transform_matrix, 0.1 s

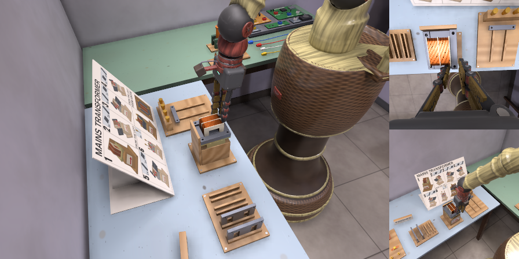R 498 177 151, 11 1 -99, 10 -100 1, 23. Base. Camera 669 705 680, -11 -67 -73, -97 22 -6
matrix: 0.989 0.099 0.107 0.498 0.099 -0.995 0.006 0.177 0.107 0.005 -0.994 0.151; gripper: 0.023
base: 0.000 0.000 0.000

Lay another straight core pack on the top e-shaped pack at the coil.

matrix: 0.989 0.098 0.106 0.497 0.098 -0.995 0.005 0.176 0.106 0.006 -0.994 0.153
